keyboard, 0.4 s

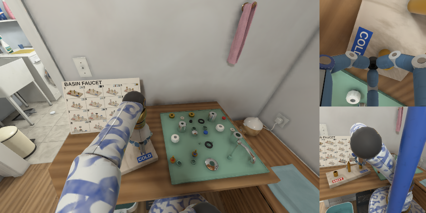R -83 488 316, 0 100 -1, -29 1 96, 13, tips 0 -14 133, 13 7 132, -13 8 132. Base. Camera 570, 0 62 78, 100 0 0

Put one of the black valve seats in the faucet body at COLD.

> a8 f1 w26 x13
